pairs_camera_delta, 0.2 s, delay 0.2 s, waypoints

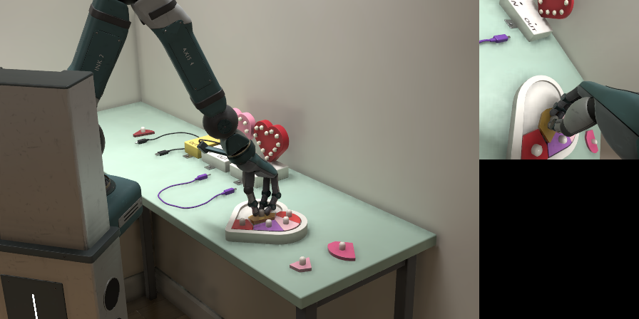R 48 112 1657, 2 99 13, 82 -9 57, 7, tips 15 34 125, 24 54 125, 6 58 126. Base. Camera 775, -3 -93 -38

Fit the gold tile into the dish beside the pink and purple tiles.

position x=+0 y=+0 z=+0 rotation rx=+0.1 ry=+0.0 rz=+0.0 grip=+6 thumb thumb_x=+0 thumb_y=-2 thumb_z=+0 index index_x=+0 index_y=+4 index_z=+0 middle middle_x=+0 middle_y=+3 middle_z=+0 | base forward=+0 left=+0 turn_left=+0.0
